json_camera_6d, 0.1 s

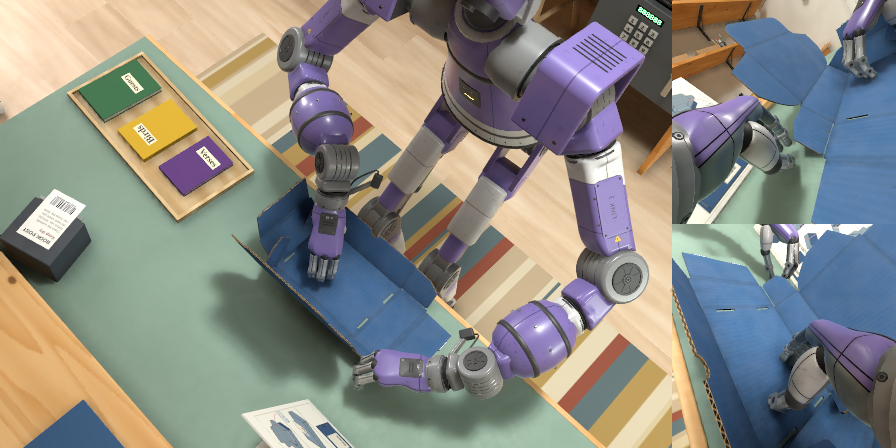R -13 73 1590, -7 49 87, -14 85 -50, 53, tips 14 12 124, 21 79 125, 4 80 125, -13 81 122. L 61 280 1462, -50 38 78, 86 34 38, 12, tips 15 -33 125, 21 -61 126, 4 -60 125, -13 -61 122. Base. Camera 2167, 7 -49 -87
{"right": {"position": [-0.013, 0.073, 1.590], "rotation": [0.987, 0.161, -0.010, -0.145, 0.854, -0.500], "gripper": 0.053, "thumb": [0.014, 0.012, 0.124], "index": [0.021, 0.079, 0.125], "middle": [0.004, 0.080, 0.125], "ring": [-0.013, 0.081, 0.122]}, "left": {"position": [0.061, 0.280, 1.462], "rotation": [0.120, -0.860, 0.495, 0.860, 0.340, 0.382], "gripper": 0.012, "thumb": [0.015, -0.033, 0.125], "index": [0.021, -0.061, 0.126], "middle": [0.004, -0.060, 0.125], "ring": [-0.013, -0.061, 0.122]}, "base": [0.000, 0.000, 0.000]}

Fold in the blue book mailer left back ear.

{"right": {"position": [-0.013, 0.077, 1.603], "rotation": [0.987, 0.161, -0.010, -0.144, 0.856, -0.497], "gripper": 0.052, "thumb": [0.015, 0.014, 0.124], "index": [0.021, 0.080, 0.125], "middle": [0.004, 0.080, 0.125], "ring": [-0.013, 0.080, 0.122]}, "left": {"position": [0.052, 0.280, 1.472], "rotation": [0.094, -0.862, 0.499, 0.852, 0.329, 0.407], "gripper": 0.012, "thumb": [0.015, -0.033, 0.124], "index": [0.021, -0.061, 0.126], "middle": [0.004, -0.060, 0.125], "ring": [-0.013, -0.062, 0.122]}, "base": [0.000, 0.000, 0.000]}
